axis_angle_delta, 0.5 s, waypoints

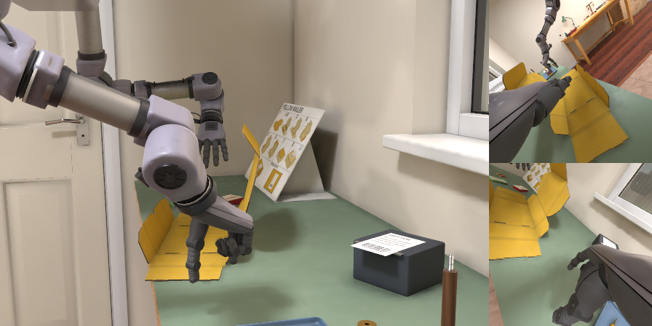R 268 -398 874, -5 13 -99, 84 55 3, 50, tips 15 2 125, 25 91 126, 5 44 75, -11 40 66, -27 38 60. L 315 233 917, -3 -14 -99, 17 98 -14, 29, tips 56 -104 74, 30 -143 97, 5 -154 102, -20 -144 97, -44 -122 86. Base. Camera 168 -1265 1180, 17 97 -16, 99 -17 -1

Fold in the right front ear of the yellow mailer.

right position: 0.0 0.1 0.0; rotation: 0.37 -0.91 -0.17 0.1; gripper: 5.0; thumb: 0.0 0.0 0.0; index: 0.0 -0.1 0.0; middle: 0.0 0.0 0.0; ring: 0.0 0.0 0.0; little: 0.0 -0.1 -0.1
left position: 0.0 0.1 0.0; rotation: 0.16 -0.95 0.26 0.1; gripper: 2.9; index: 0.0 0.0 0.0; ring: 0.0 0.0 0.1; little: 0.0 0.0 0.0
base: -9.4 0.4 -4.8
